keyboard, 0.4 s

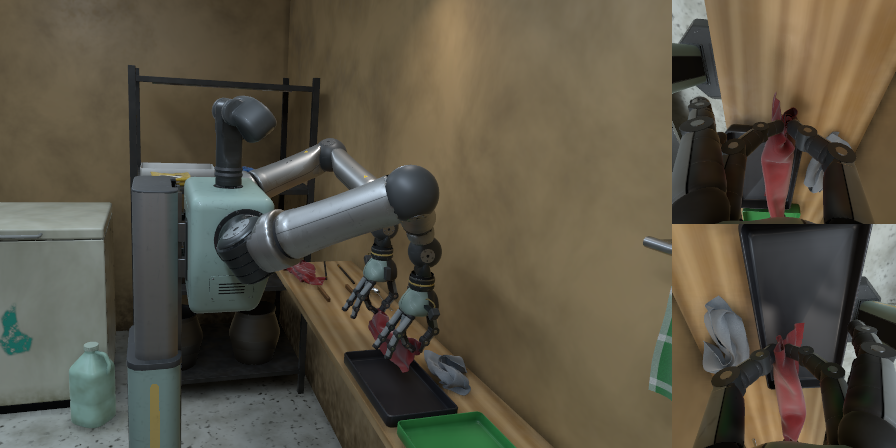R 222 577 1248, 0 100 0, -95 0 -31, 1, tips 0 -13 144, 23 78 145, 0 5 145, -23 89 140. L 150 577 1473, 0 100 0, 95 0 30, 1, tips 0 12 144, 23 -87 141, 0 -7 144, -23 -77 145. Base. Camera 691, 1 23 97, 100 -6 0

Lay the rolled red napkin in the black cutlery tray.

R> d20 f1 s55 x1 L> d20 s55 x1
